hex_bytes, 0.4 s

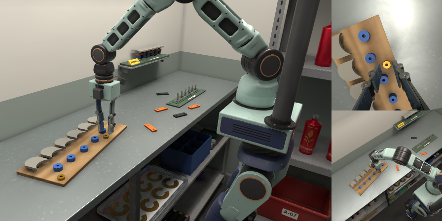R -202 474 951, 0 100 0, 92 0 -39, 31. Base. Camera 531, 2 38 92, 100 -6 0

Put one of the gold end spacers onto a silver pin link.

7FA8098C0800800800C5C800800800
